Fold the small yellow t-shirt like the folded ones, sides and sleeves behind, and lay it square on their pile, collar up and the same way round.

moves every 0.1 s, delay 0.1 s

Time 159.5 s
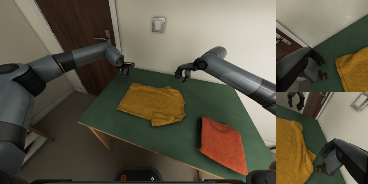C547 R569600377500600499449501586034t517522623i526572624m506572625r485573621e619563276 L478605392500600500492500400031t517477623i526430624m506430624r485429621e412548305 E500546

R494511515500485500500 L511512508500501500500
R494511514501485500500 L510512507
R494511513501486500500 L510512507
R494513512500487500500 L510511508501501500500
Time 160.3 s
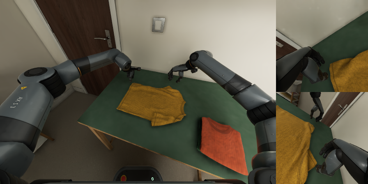C547 R565611388500600499420500560034t517522623i526572624m506572625r485573621e608569289 L486614398500600500490500400031t517477623i526430624m506430624r485429621e422553309 E500546

R496514508500490500500 L508509506
R496513507501491500500 L507508505
R497513506501492500500 L507508504
R497511505500493500500 L506507504
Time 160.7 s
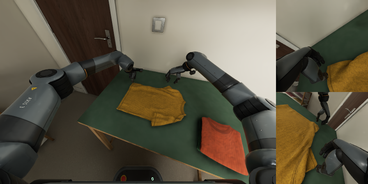C547 R563617391500600500412500548034t517522623i526572624m506572625r485573621e602571295 L490618401500600500489500401031t517477623i526430624m506430624r485429621e427556311 E500546

R498509504500494500500 L505505504
R499505502500496499500
R499501500
R500499499500500500500
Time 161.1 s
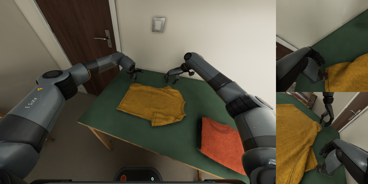C547 R562620393501600500409501541034t517522623i526572624m506572625r485573621e597572298 L491620402500600500489500401031t517477623i526430624m506430624r485429621e430557311 E500546

hold
R500500500 L500501500500501500500
R500502500 L501502500
R499504499 L501503499
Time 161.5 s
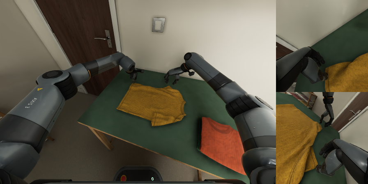C547 R562620393500600500409501541034t517522623i526572624m506572625r485573621e597572298 L491620402500600500489500401031t517477623i526430624m506430624r485429621e430557311 E500546

R499505499 L502505499
R499506498e502499498 L502506499
R500507498 L502506499
R500507498 L503507499
